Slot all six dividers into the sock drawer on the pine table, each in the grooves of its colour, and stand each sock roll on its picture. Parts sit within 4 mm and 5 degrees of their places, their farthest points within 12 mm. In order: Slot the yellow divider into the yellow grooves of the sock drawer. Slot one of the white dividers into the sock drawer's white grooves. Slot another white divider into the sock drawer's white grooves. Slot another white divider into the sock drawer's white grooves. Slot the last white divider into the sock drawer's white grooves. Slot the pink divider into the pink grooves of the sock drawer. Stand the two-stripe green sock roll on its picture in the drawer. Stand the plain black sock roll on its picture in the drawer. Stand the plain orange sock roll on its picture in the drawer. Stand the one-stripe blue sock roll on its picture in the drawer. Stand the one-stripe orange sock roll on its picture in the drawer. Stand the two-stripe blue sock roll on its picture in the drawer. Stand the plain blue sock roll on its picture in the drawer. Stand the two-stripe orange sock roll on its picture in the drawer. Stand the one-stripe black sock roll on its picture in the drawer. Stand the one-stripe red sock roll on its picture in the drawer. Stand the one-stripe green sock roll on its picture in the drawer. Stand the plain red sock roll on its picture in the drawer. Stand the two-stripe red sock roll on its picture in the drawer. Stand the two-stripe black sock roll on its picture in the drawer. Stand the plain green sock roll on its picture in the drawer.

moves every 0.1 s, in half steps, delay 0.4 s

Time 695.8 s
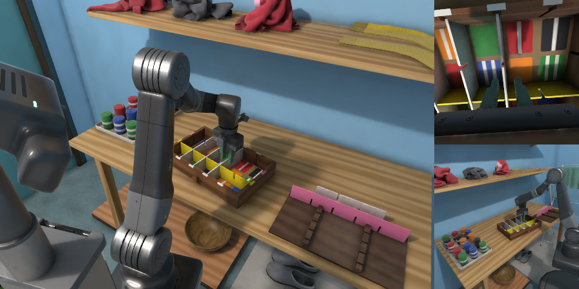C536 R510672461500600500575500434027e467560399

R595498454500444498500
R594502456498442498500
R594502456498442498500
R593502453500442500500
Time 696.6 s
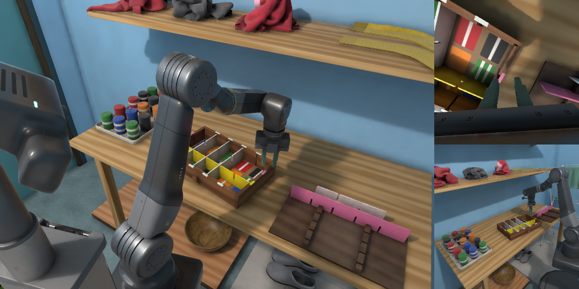C536 R549665443500600500600500492027e482562394

R593502453500442498500
R593500453500442498500
R592502455498444500500
R592504455498450500500
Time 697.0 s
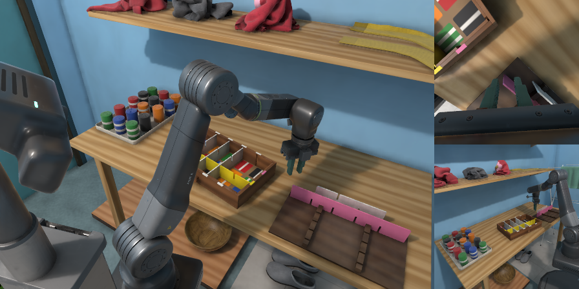C536 R572664432499600500592501539027e497568393

R588506456500456498500
R574510462500470498500
R560512471500484498500
R537514480
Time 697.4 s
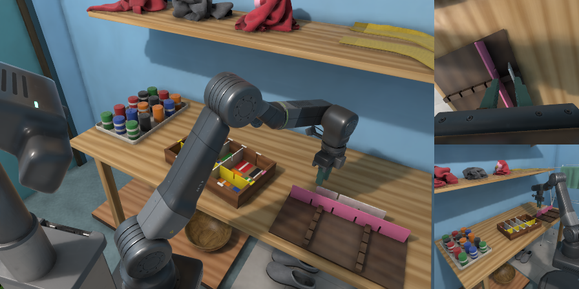C536 R591665423499600500571501570027e508573393

R519514488500498500500
R505508495
hold
R496500499500500498500
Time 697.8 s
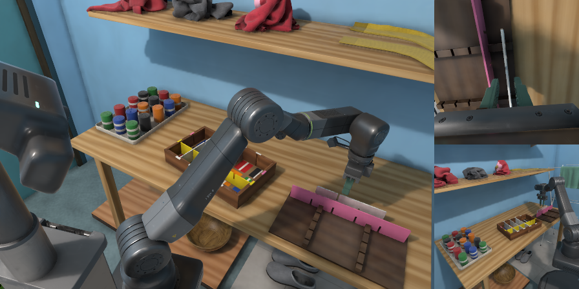C536 R608667415500600500553500585027e520582392

hold
hold
R498514500
R498528498
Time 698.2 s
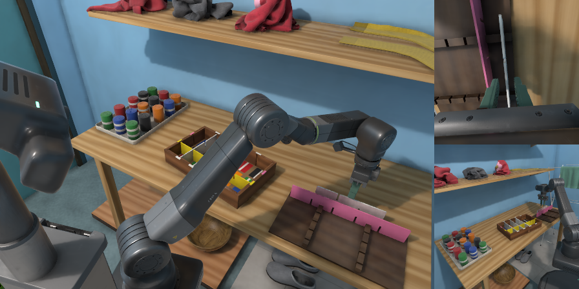C536 R611668413500600500552500585027e522584391

R497540497
R497544497
R498540500
R498532500
